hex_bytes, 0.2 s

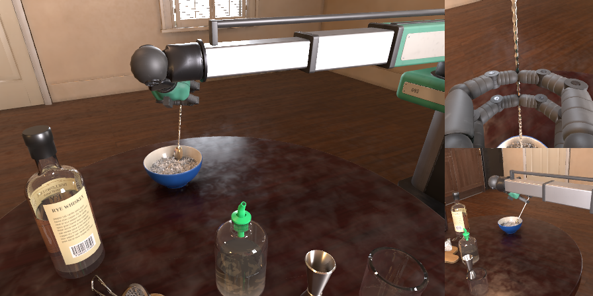R -117 258 785, 10 54 84, 99 0 -13, 0, tips 18 -8 130, 18 7 130, -18 7 130, -18 -7 130. Camera 444, -1 47 88, 100 2 0

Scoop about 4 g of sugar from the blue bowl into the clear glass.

800800800800800800FFF800800800800800800800800800800800800
